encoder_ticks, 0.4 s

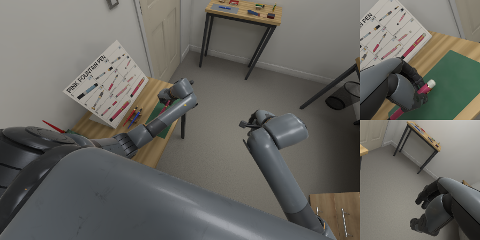R joints -1 33 -33 136 -1 -89 49, 448 -163 224, 0 0 -100, 100 -9 0, 32, tips 17 23 123, 26 71 125, 6 71 125, -13 40 67. L joints 17 12 -26 80 -17 -100 102, 550 256 80, -2 0 -100, -22 -98 0, 9, tips 17 -33 123, 25 -60 124, 6 -58 125, -14 -42 56. Torso joints 792. Base. Head 20 60. Camera 113 23 730, 47 17 -87, 34 -94 0
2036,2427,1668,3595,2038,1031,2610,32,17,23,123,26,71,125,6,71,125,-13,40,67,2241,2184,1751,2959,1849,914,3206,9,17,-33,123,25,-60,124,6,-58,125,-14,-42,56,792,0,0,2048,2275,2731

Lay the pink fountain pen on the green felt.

2036,2427,1667,3596,2038,1031,2610,32,17,23,123,26,71,125,6,72,125,-13,40,67,2305,2160,1776,2781,1865,972,3286,0,20,-61,111,24,-45,118,6,-44,117,-13,-42,56,792,0,0,2048,2274,2730
